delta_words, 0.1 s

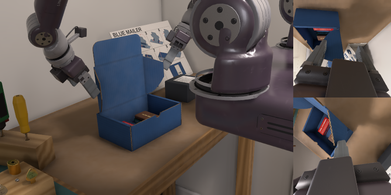R 51 270 1042, -55 80 -25, -2 28 96, 0. L -191 269 843, 24 80 55, -73 -23 65, 78. Base. Camera 1300, -2 35 94, 100 5 0

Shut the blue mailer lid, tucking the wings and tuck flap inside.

R left 8 down 1 near 25 tipnear 5 cw 3 tipleft 2 L right 20 down 2 away 19 tipaway 1 tipright 2 close 1
